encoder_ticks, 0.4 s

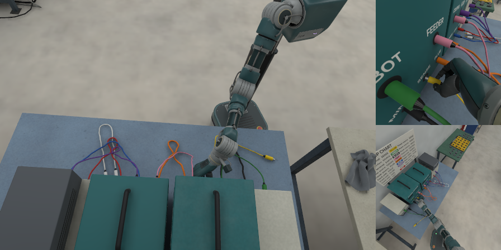R joints 29 26 29 60 -15 -60 80, 569 -629 58, 51 -2 -86, -19 -98 -9, 3, tips 14 35 123, 16 60 125, 7 46 63, -10 43 56, -22 42 51. Torso joints 785. Base. Camera 788 -855 1108, -44 22 -87, 31 95 8
2378,2344,2373,2725,1874,1364,2963,3,14,35,123,16,60,125,7,46,63,-10,43,56,-22,42,51,785,0,0,2048

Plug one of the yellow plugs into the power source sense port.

2369,2340,2376,2739,1877,1360,2961,0,19,60,112,21,32,112,7,45,63,-10,43,56,-21,41,51,785,0,0,2048
